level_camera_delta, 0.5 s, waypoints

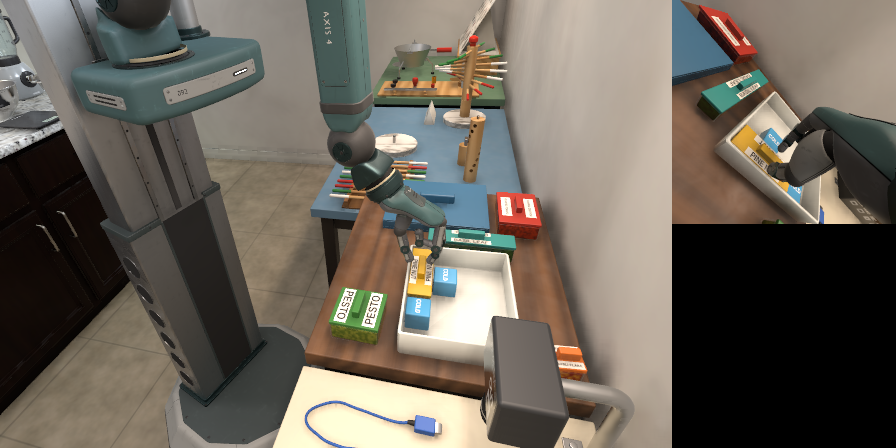R 116 458 533, -2 99 -14, 97 -2 -25, 10, tips 15 30 124, 16 65 125, 7 45 66. Base. Camera 538, -4 58 82, 100 7 0

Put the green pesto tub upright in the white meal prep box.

R399491431483503507502t500498500i499501500m500499508 B500500500
